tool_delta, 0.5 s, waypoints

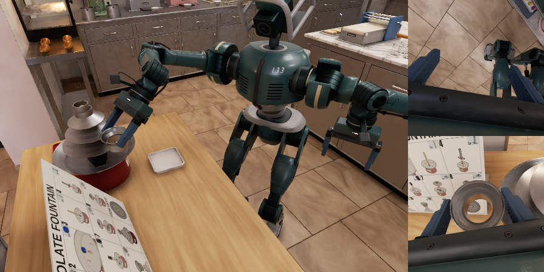R -259 405 574, -56 64 -52, -69 0 73, 78. L 416 517 592, 0 100 0, -83 0 56, 110. Base. Camera 668, -1 58 81, 100 2 0

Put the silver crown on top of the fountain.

R578611455498500501498 L500500500 B500500500
